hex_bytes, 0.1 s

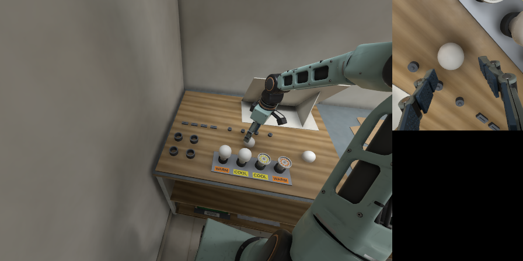R 263 592 477, -6 100 3, -66 -2 -75, 72. Base. Camera 693, 0 77 64, 100 0 0

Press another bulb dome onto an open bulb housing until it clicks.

8127DA82C7F08428047B4800800800
